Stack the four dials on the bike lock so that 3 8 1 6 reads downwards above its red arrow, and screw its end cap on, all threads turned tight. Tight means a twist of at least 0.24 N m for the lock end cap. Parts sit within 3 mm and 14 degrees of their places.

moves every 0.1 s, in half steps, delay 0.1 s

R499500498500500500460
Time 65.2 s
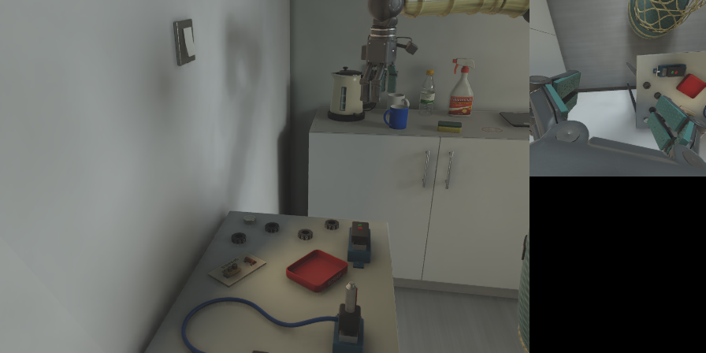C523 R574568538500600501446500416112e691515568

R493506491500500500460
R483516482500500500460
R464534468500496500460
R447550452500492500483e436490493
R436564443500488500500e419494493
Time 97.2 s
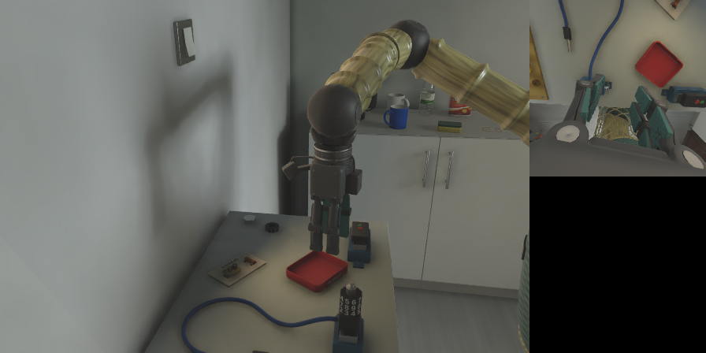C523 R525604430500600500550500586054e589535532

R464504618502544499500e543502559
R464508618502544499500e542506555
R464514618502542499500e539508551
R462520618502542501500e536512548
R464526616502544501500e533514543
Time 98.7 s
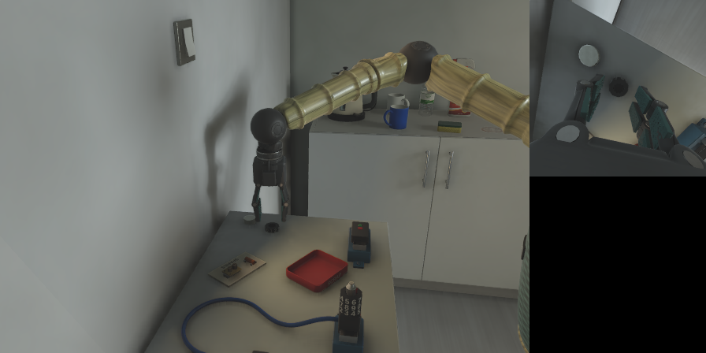C523 R501638507500600500600500490054e606552560

hold
hold
hold
hold
R502508499500504500500
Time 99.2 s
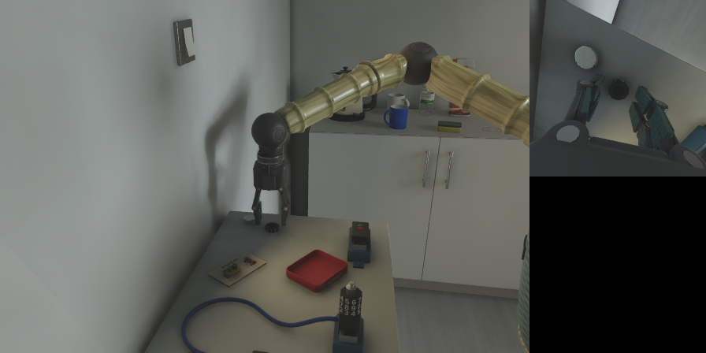C523 R501638507500600500599500490054e606552560

R502516499500506500500
R502522499502506499500
R502522499
R501514498500502500500
R499506498498500501460
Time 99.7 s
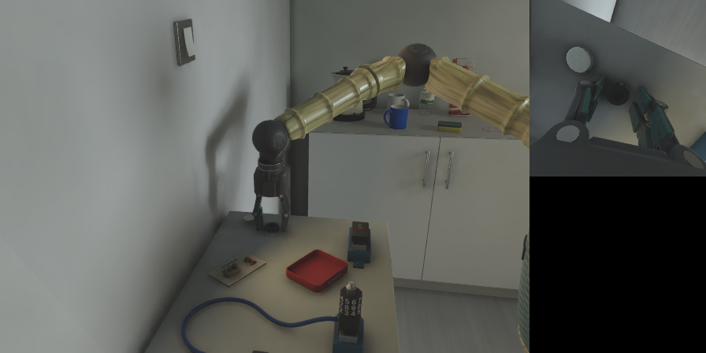C523 R502643507500600501599500486054e605553560

R500502500500500500460
R500500500500500500460
hold
R500498500500500500460
R500500500500500500466
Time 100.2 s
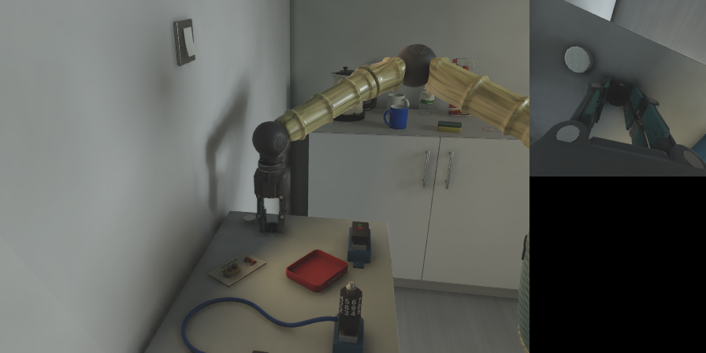C523 R502643507500600500599500486034e605553560

hold
hold
R499480498e502496499
R502456493e506486498
R508432475e506468490
R514418454500498500500e503456482
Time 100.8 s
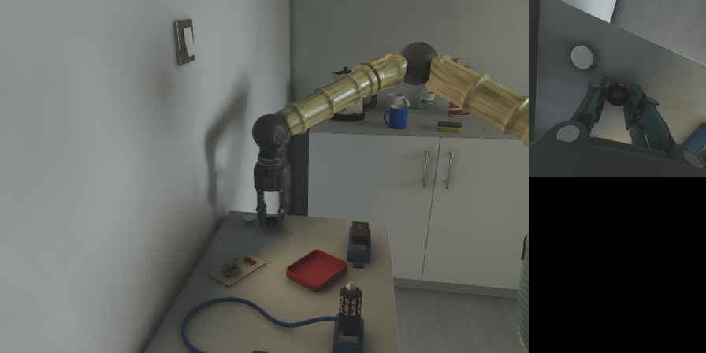C523 R502635504499600500599501486034e606550560

R520416430499494498500e499452475
R525428412499494498500e493454469
R530442400500494500500e488458466
R531450394500492500500e485462463
R532458391499492498500e480466458
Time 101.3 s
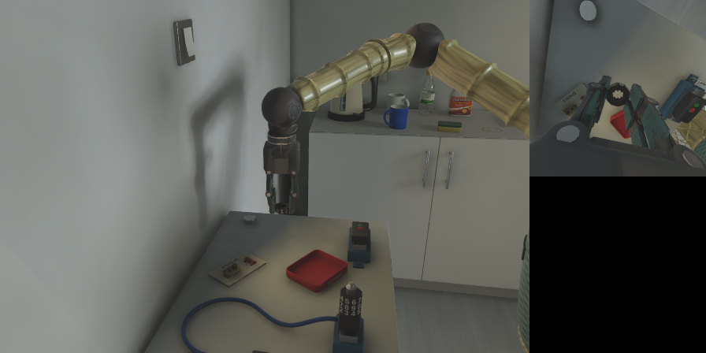C523 R510616480499600500600501492034e605537551

R533466389499492498500e477468455
R531472388500492500500e475472453
R533474387498494501500e473472449
R534478385498494499500e472474445
R534482385499492498500e469476442
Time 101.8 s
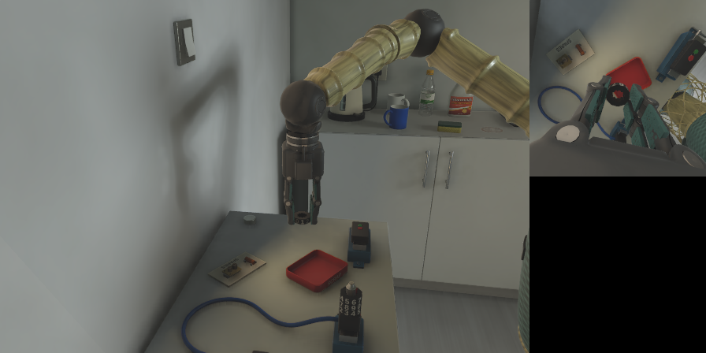C523 R519608449500600500600500499034e598528537

R532486385500492500500e468478438
R534490385498492501500e467480434
R536494384498492501500e466484431
R533498389500494500500e468486428
R529504396499494498500e468492430
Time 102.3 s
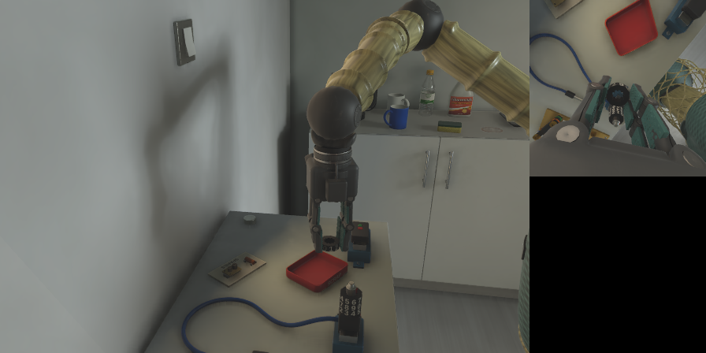C523 R529606414500600501600500506034e589523518

R527512410498494499500e471498440
R518516437498494501500e478502458
R511518466e485506475
R504512486
hold
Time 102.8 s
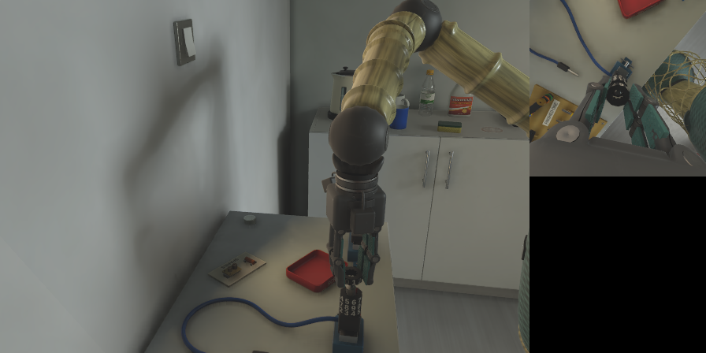C523 R533610402500600501600500510034e584523507

R500500500
hold
hold
R500502500
R502506499500498500500
R502512499
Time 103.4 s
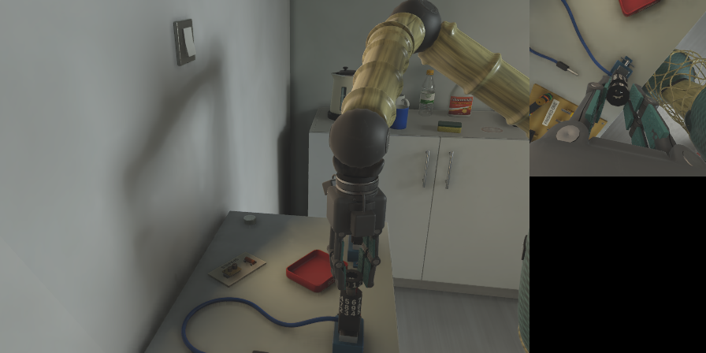C523 R533611402500600500599500511034e583523507

R500514500
R500516500
R502518499
R502516499
R499514498
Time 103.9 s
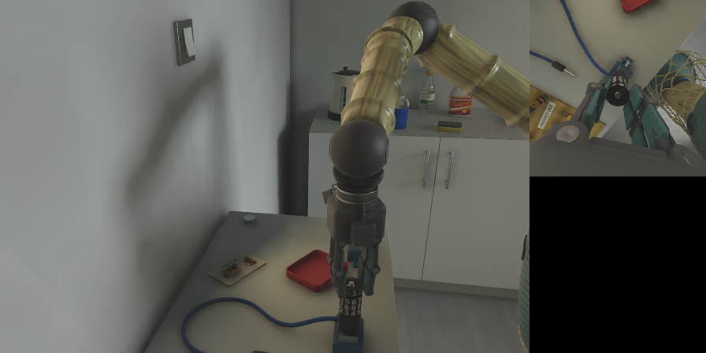C523 R533615402500600500599500511034e582524507

hold
R502502499
R502502499
hold
R502502499499500498520
hold
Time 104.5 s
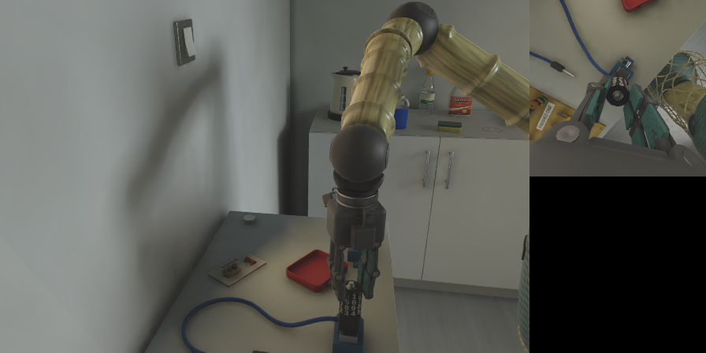C523 R533616402500600500599500511037e582525507

hold
hold
hold
hold
R494486510
R489470526e513496523
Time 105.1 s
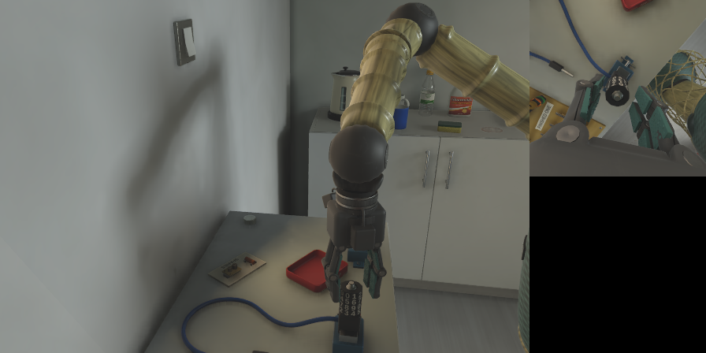C523 R533616402501600500599499511054e583525507

R478466556501502502500e521500544
R465472584501504502500e527504561
R458480601500506500500e529508569
R455488608499508498500e529512567
R454496612500508500500e530514564
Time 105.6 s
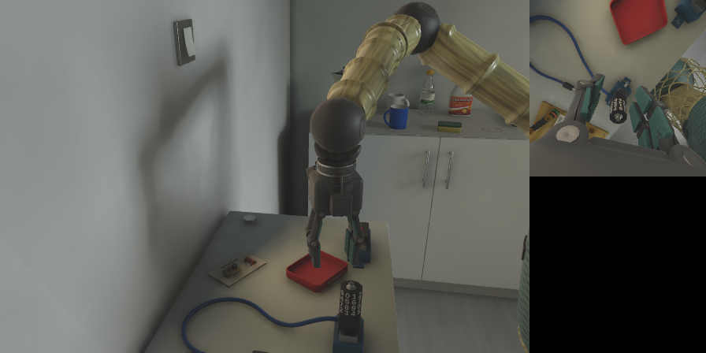C523 R523608425500600500600500506054e590526523

R456500612500508500500e529516560
R456502612502508499500e526520557
R456506610502508499500e523522552
R454512610501508502500e522522548
R453512608501508502500e521524544
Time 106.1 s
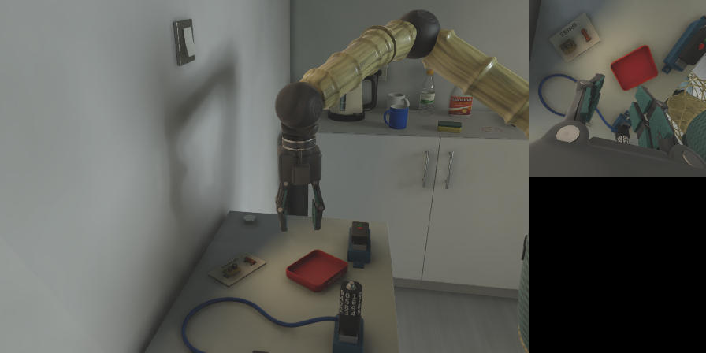C523 R511610457500600499600500499054e597532539

R456514610502508499500e517526539
R455518608502508499500e513526534
R455522608501508502500e513526532
R457524607501510502500e510530530
R457530607502510501500e506534528
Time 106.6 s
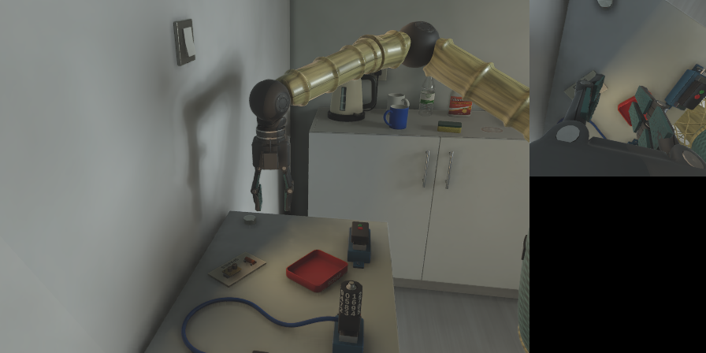C523 R500614484500600499600500491054e601540549

R456536604502508501500e500536523
R457544599500508500500e497538519
R460554594500508500500e494540514
R468566578502508501500e491542513
R476568554502506501500e491542511
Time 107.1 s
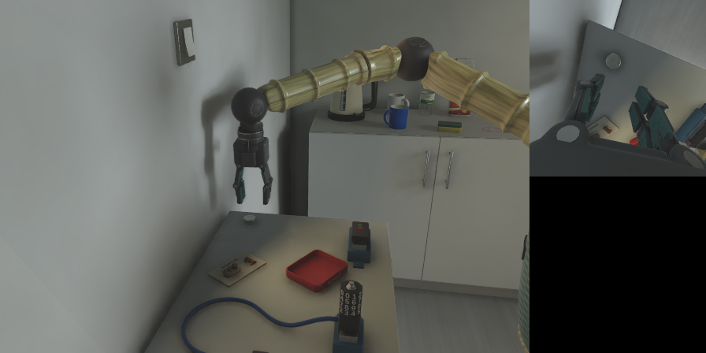C523 R489626512501600499599499483054e600552555

R487558528501504502500
R496542507501504502500
R498520499
R499504498
hold
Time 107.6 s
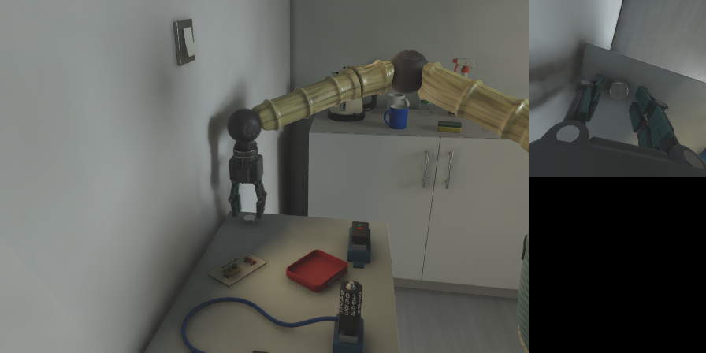C523 R486638518500600500598500480054e598556556

hold
R502508499
R502516499
R502522499
R501522498
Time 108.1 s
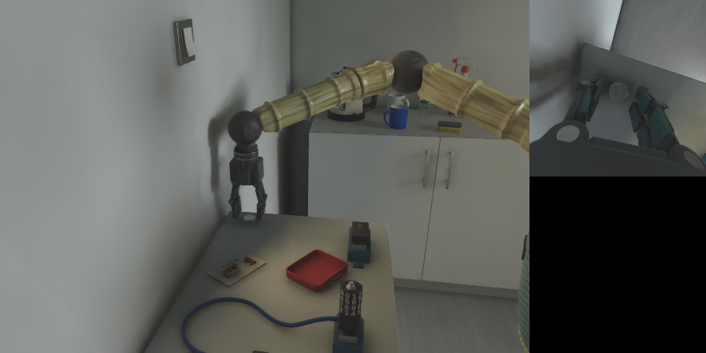C523 R486640518500600500598500480054e598557556

R501514498
R502506499500500500460
R502502499500500500460
R499502498500500500460
R499500498502500499462
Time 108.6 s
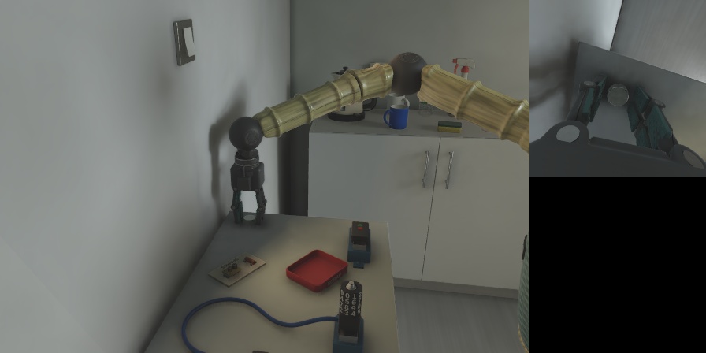C523 R487643518500600500598500480031e598558556

hold
R500500500500500500500
Re501508504
hold
hold
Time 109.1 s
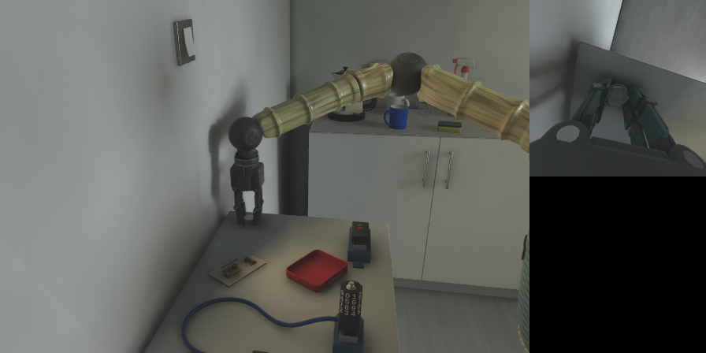C523 R487643518500600500598500480031e598559556

hold
R503482497
R508458492500498500500
R518432474500486500500e515468500
R526418453500470500500e516462498
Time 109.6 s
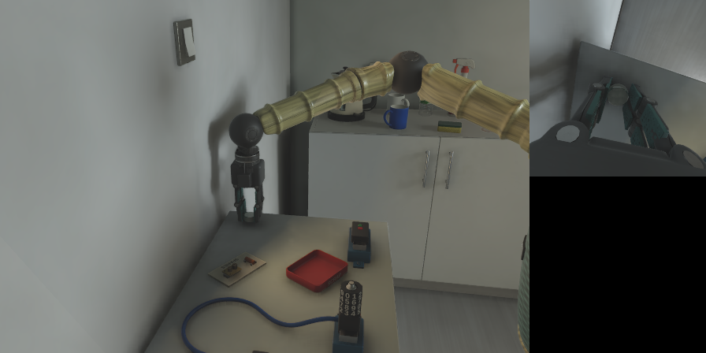C523 R488637516500600500598500482031e600554556

R533422431499450498500e513462494
R537430411499434498500e506468490
R541444399500424500500e501476489
R541454395500422500500e496482487
R543460393499422498500e489486482
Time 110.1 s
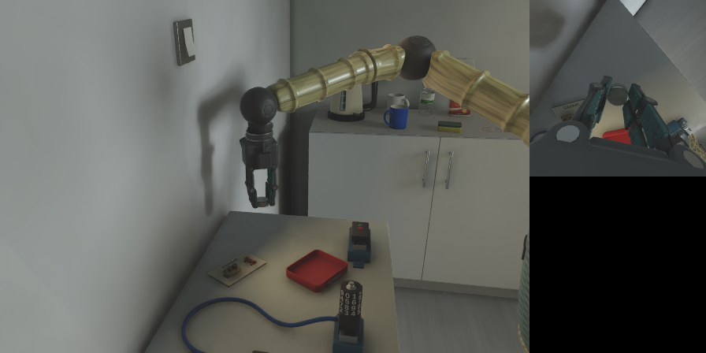C523 R498618494499600501593500538031e602546553

R542466391499422498500e484492480
R544470388498420499500e478494475
R544474388498420499500e475496472
R543478386499420498500e471500469
R541482385499420498500e465502462
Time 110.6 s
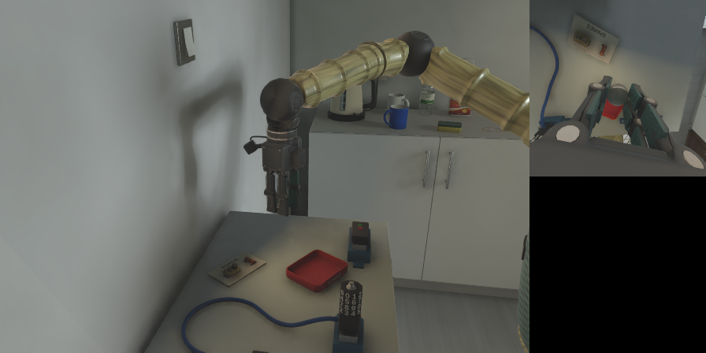C523 R511609461500600501535499594031e596544546

R541484387498422499500e462504459
R543488386498422501500e459510457
R541492387500422500500e457510452
R541494387499422498500e455510444
R541496387499424498500e454512440
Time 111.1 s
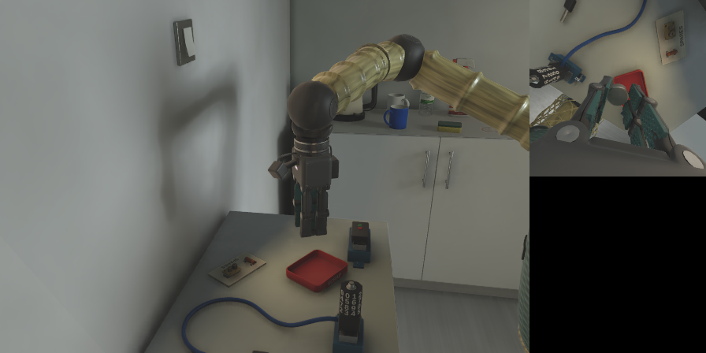C523 R523606429500600501461499592031e584545533

R542500389498424501500e454516438
R538506398498428501500e456520440
R533512410498434499500e459524443
R522516436499450498500e470522459
R513516465500468500500e481518476
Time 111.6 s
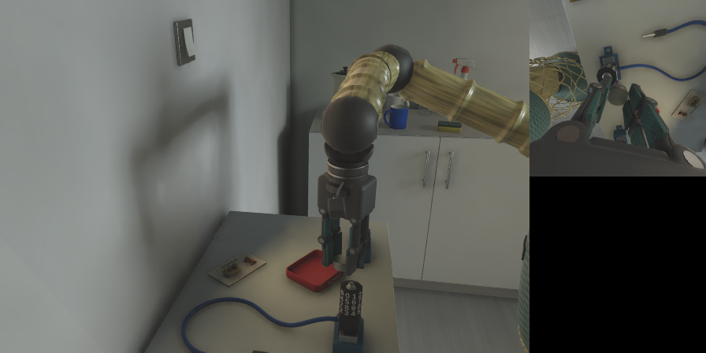C523 R532608404500600501414500551031e573550517

R506510486498484501500
hold
hold
hold
R500502500
R501506502
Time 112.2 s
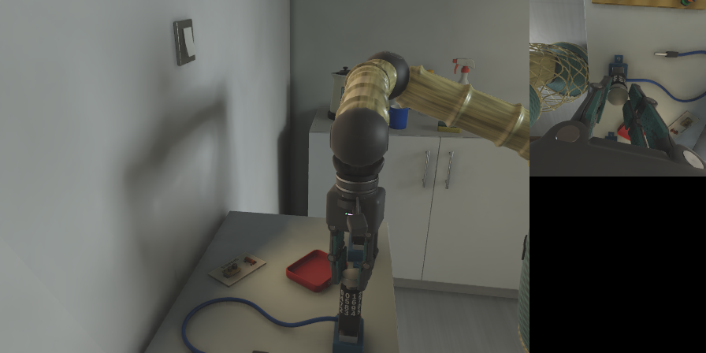C523 R533610402500600500410500544031e572552516

R502508501
R502508499
R500508500
R500508500
hold
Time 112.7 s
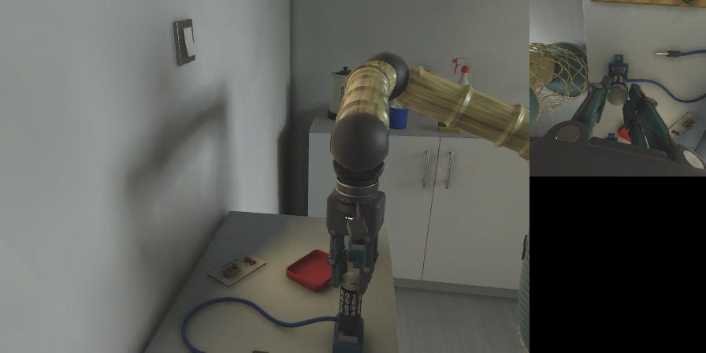C523 R533611402500600500410500544031e572552516

R500506500
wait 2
R500506500500530500500
R500506500500560500500e507478496
R500506500500584500500e509474495
R500506500500600500500
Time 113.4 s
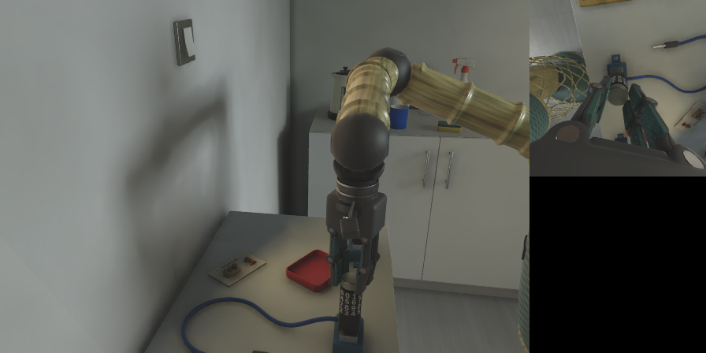C523 R533611402500600500435500576031e573548515

R500506500500606500500e516454489
R500506500500608500500
R500506500500608500500e519452484
R500506500502608499500
R500506500502608499500e521448480
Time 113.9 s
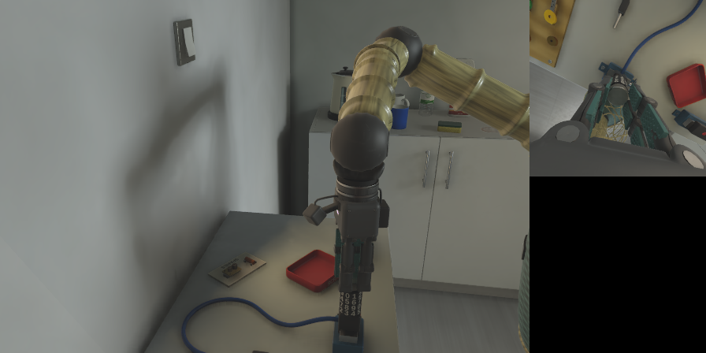C523 R533611402500600500529500596031e579533512

R500506500500608500500
R500506500500606500500e524446473
R500506500502610499500
R500506500502614499500e529440463
R500504500502614499500
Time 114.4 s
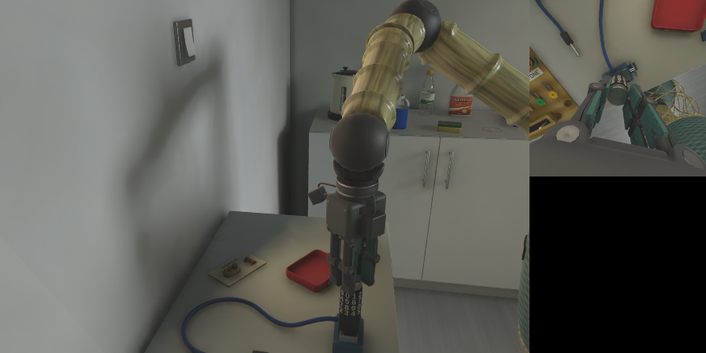C523 R533612402500600500594500535031e586518504

R500504500501614498500e534438451
R500504500501614498500
R500504500501616498500e537440440
R500504500501618498500
R500504500501618498500e542444426
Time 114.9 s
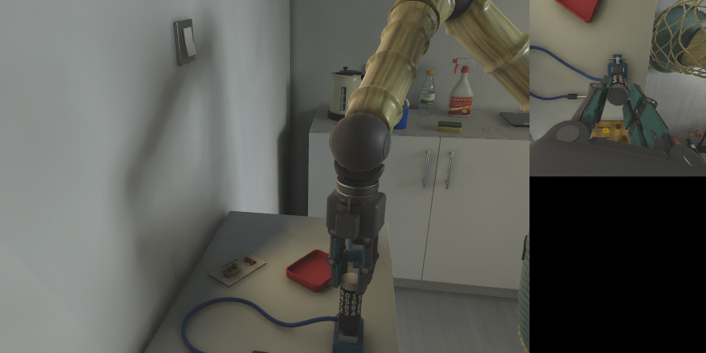C523 R533612402499600500566500425031e597500489

R500504500501618498500
R500504500501616498500e542452420
R500504500501604498500
R500504500502592499500e523478450
R500504500502588499500e509494479
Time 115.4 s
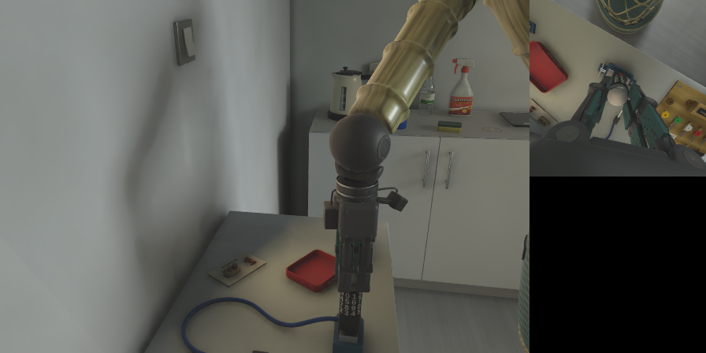C523 R533612402500600500479500402031e608489470

R500504500500586500500e502500491
R500504500500586500500e499500496
R500504500502586499500e498502499
R500502500501586498500e496502499
R499502498499588498500e496502499
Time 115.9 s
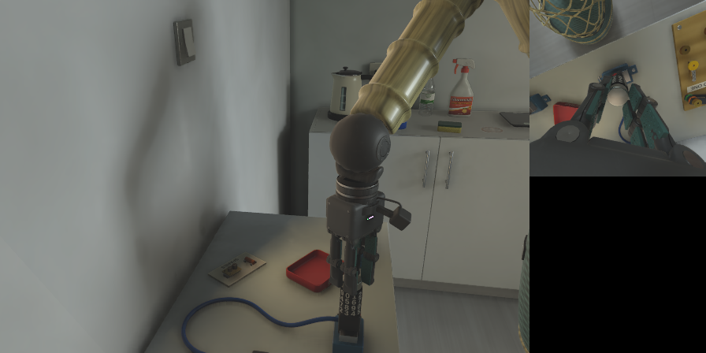C523 R533612402500600500414500450031e609488470

R499502498502588499500e502498491
R499502498502590499500e502500491
R499502498499586498500e500500494
R499502498499578498500e496502501
R499502498501558498500e489508511
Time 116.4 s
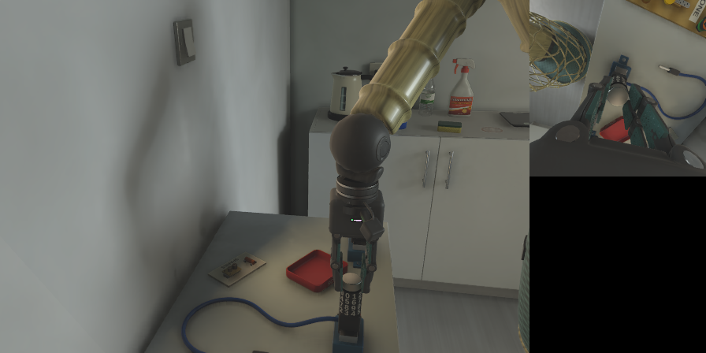C523 R533612402499600500405499530031e609488468

R500502500499530498500
hold
hold
R499502498499498498512
hold
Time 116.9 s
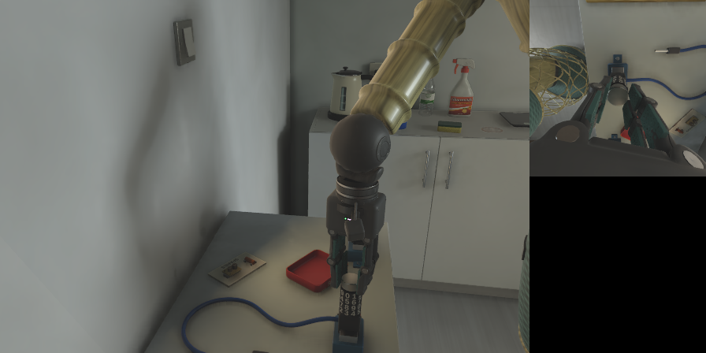C523 R533612402500600500413500549031e609488469

hold
R500500500500500500500
R501498502500498500500
R500500500500476500500e486510525
R500500500500448500500
